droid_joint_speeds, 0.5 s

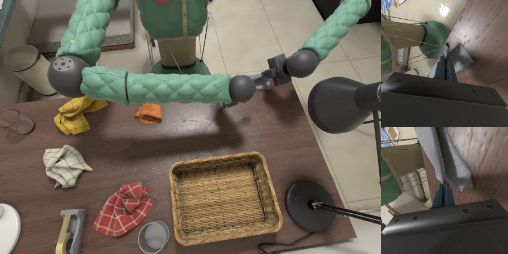R joints 93 10 -97 99 -58 95 -21, 560 160 55, -50 -17 -85, 80 27 -53, 3. L joints 89 77 -92 126 117 -99 -20, 484 378 56, -50 -17 -85, 80 28 -53, 3. Torso joints 449. Base. Camera 997 16 740, -40 2 -92, 9 100 -1

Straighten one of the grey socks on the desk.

[-0.02, -0.02, -0.04, -0.03, -0.14, -0.06, -0.03, 1.00, -0.05, -0.01, -0.01, -0.03, -0.15, 0.08, -0.04, 1.00, 0.000, 0.000, 0.000, 0.000]
